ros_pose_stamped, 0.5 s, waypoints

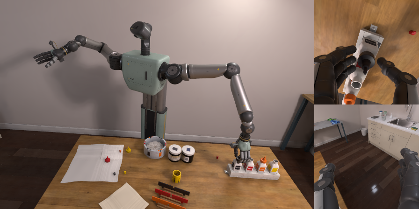R 436 -557 609, 92 -22 -34, -22 -97 3, 126, tips 0 -75 145, 23 74 147, 0 74 147, -23 74 147. L 115 755 139, 4 4 -100, -77 -64 -6, 42, tips 0 31 145, 23 -28 146, 0 -29 146, -23 -29 146. Base. Camera 1171 663 1007, -78 -39 -49, -46 88 5
right_pose: {position: {x: 0.4358, y: -0.5573, z: 0.6091}, orientation: {x: 0.813, y: -0.082, z: 0.571, w: 0.076}}
right_gripper: {position: 0.1261}
right_thumb: {thumb_x: 0.0000, thumb_y: -0.0753, thumb_z: 0.1451}
right_index: {index_x: 0.0230, index_y: 0.0736, index_z: 0.1467}
right_middle: {middle_x: 0.0000, middle_y: 0.0736, middle_z: 0.1467}
right_ring: {ring_x: -0.0230, ring_y: 0.0736, ring_z: 0.1467}
left_pose: {position: {x: 0.1153, y: 0.7553, z: 0.1385}, orientation: {x: -0.906, y: 0.423, z: -0.008, w: 0.029}}
left_gripper: {position: 0.0424}
left_thumb: {thumb_x: 0.0000, thumb_y: 0.0308, thumb_z: 0.1454}
left_index: {index_x: 0.0230, index_y: -0.0285, index_z: 0.1463}
left_middle: {middle_x: 0.0000, middle_y: -0.0294, middle_z: 0.1464}
left_ring: {ring_x: -0.0230, ring_y: -0.0290, ring_z: 0.1464}
base: {forward: 0.0000, left: 0.0000, turn_left: 0.000}

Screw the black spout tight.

right_pose: {position: {x: 0.4362, y: -0.5572, z: 0.6091}, orientation: {x: 0.813, y: -0.083, z: 0.571, w: 0.075}}
left_pose: {position: {x: 0.1152, y: 0.7554, z: 0.1384}, orientation: {x: -0.913, y: 0.408, z: -0.007, w: 0.030}}
left_gripper: {position: 0.0262}
left_thumb: {thumb_x: 0.0000, thumb_y: 0.0209, thumb_z: 0.1444}
left_index: {index_x: 0.0230, index_y: -0.0208, index_z: 0.1463}
left_middle: {middle_x: 0.0000, middle_y: -0.0206, middle_z: 0.1464}
left_ring: {ring_x: -0.0230, ring_y: -0.0203, ring_z: 0.1464}
